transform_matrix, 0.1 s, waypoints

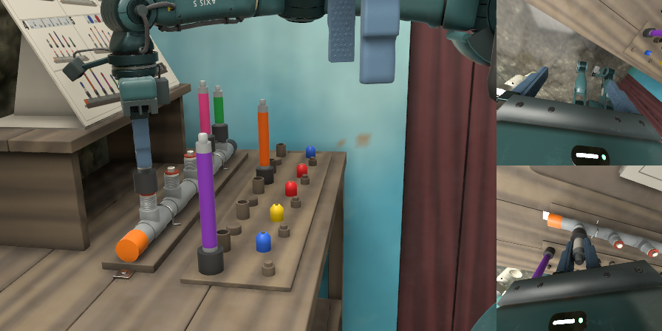R 601 -162 143, 0 0 -100, 23 -97 0, 19. L 368 224 321, 0 0 -100, 0 -100 0, 110. Base. Camera 453 629 365, -1 -96 -29, -100 2 -4
right matrix: 0.973 0.230 -0.003 0.601 0.230 -0.973 0.002 -0.162 -0.002 -0.002 -1.000 0.143; gripper: 0.019
left matrix: 1.000 0.001 0.002 0.368 0.001 -1.000 0.000 0.224 0.002 0.000 -1.000 0.321; gripper: 0.110
base: 0.000 0.000 0.000

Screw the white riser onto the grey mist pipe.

right matrix: 0.973 0.230 -0.003 0.601 0.230 -0.973 0.001 -0.162 -0.002 -0.002 -1.000 0.130; gripper: 0.000
